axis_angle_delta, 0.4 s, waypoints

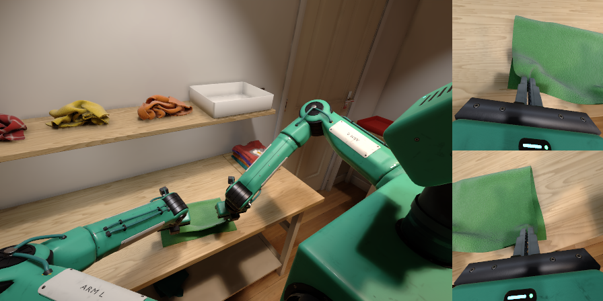R 565 -52 68, 41 -11 -90, -25 -97 1, 3. L 622 153 69, 42 -12 -90, -26 -97 1, 4. Base. Camera 55 356 757, 69 -52 -51, -57 -82 7

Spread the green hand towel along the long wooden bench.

right position: -1.1 0.3 -2.0; rotation: -0.11 -0.13 -0.99 0.1; gripper: 0.0
left position: -0.9 0.5 -2.1; rotation: 0.10 0.51 -0.86 0.2; gripper: 0.0
base: 0.0 0.0 0.0
